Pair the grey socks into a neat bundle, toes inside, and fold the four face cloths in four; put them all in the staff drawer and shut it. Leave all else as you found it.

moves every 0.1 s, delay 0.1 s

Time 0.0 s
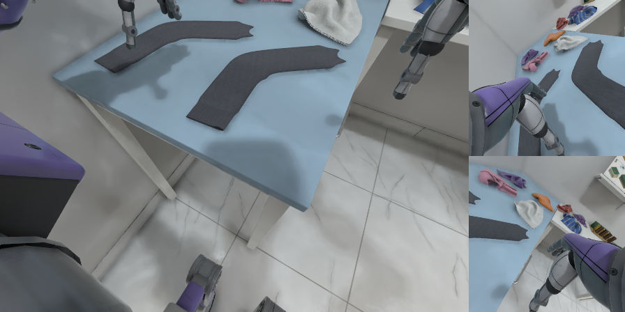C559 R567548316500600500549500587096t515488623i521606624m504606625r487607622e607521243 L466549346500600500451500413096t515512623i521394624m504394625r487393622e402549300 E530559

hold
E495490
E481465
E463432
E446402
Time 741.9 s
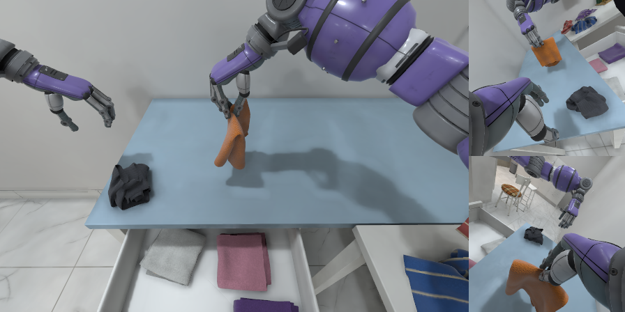C546 R500565347500600500400500497003t516534625i523552626m504552626r487547622e573532299 L414575347500600500404500472060t515491624i521416625m504416625r487415622e397542274 E500546

hold
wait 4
B495501500
B484505500
B469510501
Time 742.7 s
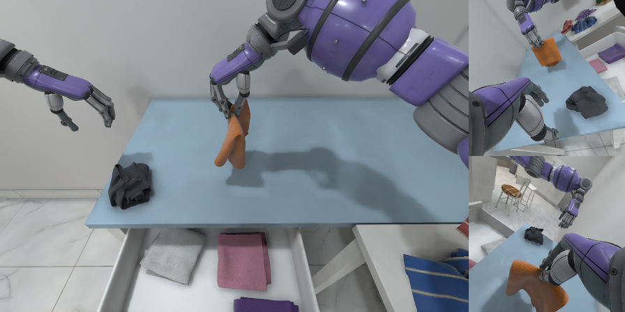C546 R500565347500600499400500497003t516534625i523552626m504552626r487547622e573532298 L414575347500600499404500472060t515491624i521416625m504416625r487415622e396542272 E500546

B456513501
B449515501
B448515501
B455513501
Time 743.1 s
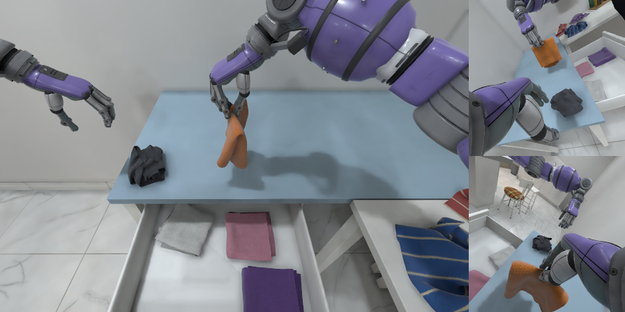C546 R500565347500600500400500497003t516534625i523552626m504552626r487547622e573533300 L414575347500600500404500472060t515491624i521416625m504416625r487415622e397542274 E500546

B467510500
B482506500
hold
hold
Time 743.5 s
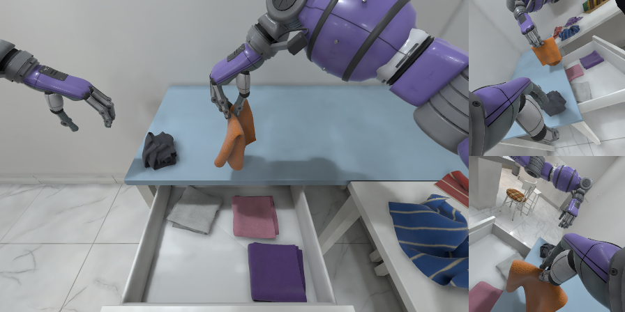C546 R500565347500600500400500497003t516534625i523552626m504552626r487547622e574533300 L414575347501600500404501472060t515491624i521416625m504416625r487415622e397542274 E500546

hold
hold
hold
hold
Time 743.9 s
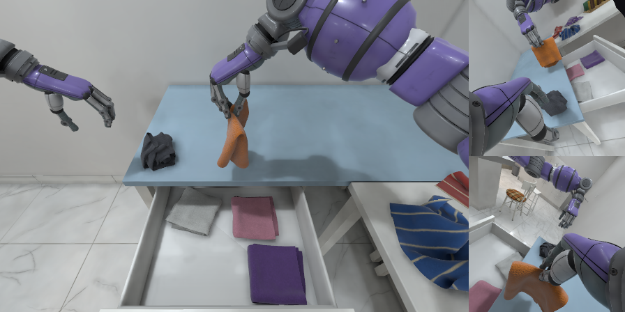C546 R500565347500600500400500497003t516534625i523552626m504552626r487547622e573533299 L414575347500600500404500472060t515491624i521416625m504416625r487415622e397542274 E500546

hold
hold
E509509
E525525
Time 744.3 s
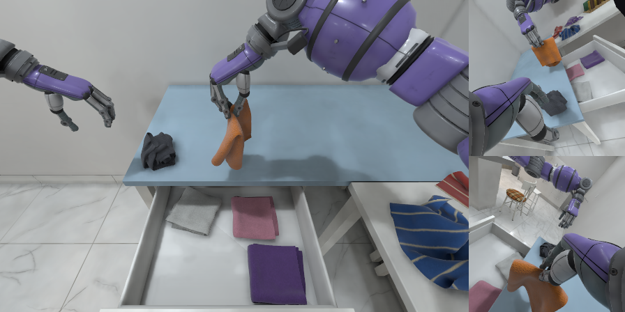C546 R501565347500600500400500498003t516534625i523552626m504552626r487547622e574532299 L415575348500600500404500473060t515491624i521416625m504416625r487415622e397542274 E500546

E537537
E534533
hold
hold
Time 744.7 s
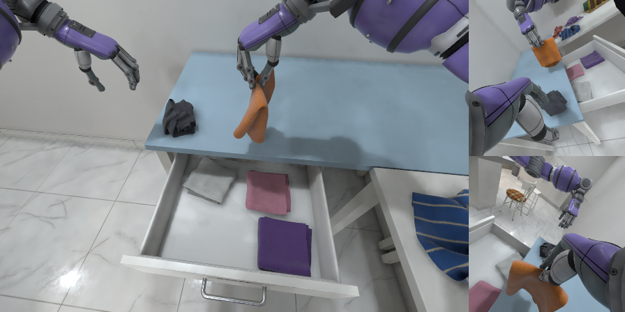C554 R516562348500600500401500511003t516534625i523552626m504552626r487547622e583530290 L432572360500600500401500486060t515491624i521416625m504416625r487415622e404540290 E508554

hold
hold
hold
hold
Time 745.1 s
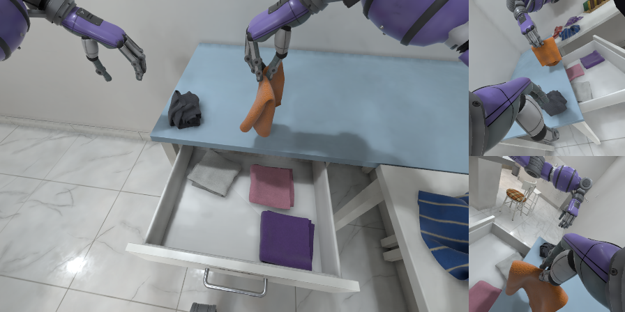C554 R518562348500600500401500512003t516534625i523552626m504552626r487547622e583530289 L433572361500600500401500487060t515491624i521416625m504416625r487415622e405539291 E509554

hold
hold
hold
hold
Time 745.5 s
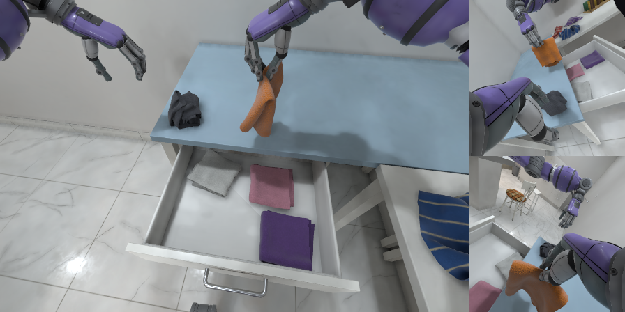C554 R518562348500600500401500512003t516534625i523552626m504552626r487547622e583530289 L433572361500600500401500487060t515491624i521416625m504416625r487415622e405539291 E509554

hold
hold
hold
hold
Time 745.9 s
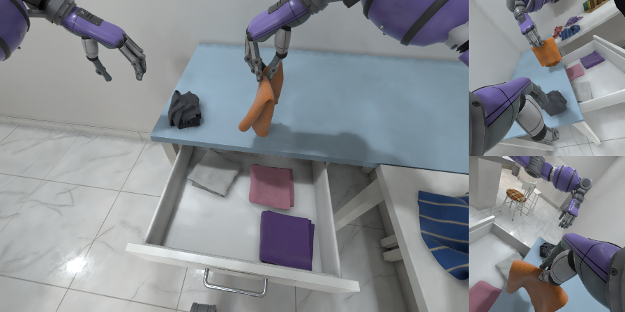C554 R518562348500600500401500512003t516534625i523552626m504552626r487547622e583530289 L433572361500600500401500487060t515491624i521416625m504416625r487415622e405539291 E509554

hold
hold
hold
hold
